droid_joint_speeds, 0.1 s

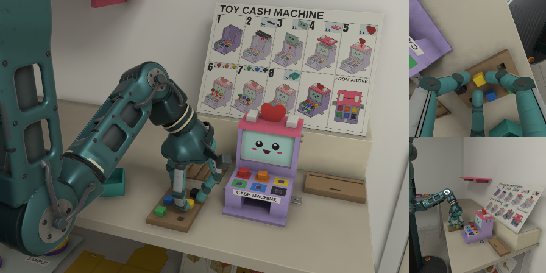R joints -32 -9 127 -30 -88 -134, 350 104 35, 4 4 -100, -94 34 -3, 28, tips 0 -22 153, 19 11 152, -19 11 153. Torso joints 662. Base. Camera 31 -450 456, 49 77 -42, 85 -52 3

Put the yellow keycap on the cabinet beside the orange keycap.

[0.00, 0.00, -0.02, 0.00, 0.02, 0.01, 0.81, 0.000, 0.000, 0.000, 0.000, 0.000, 0.000, 0.000, 0.000, 0.000, 0.000, 0.000, 0.000, 0.00]
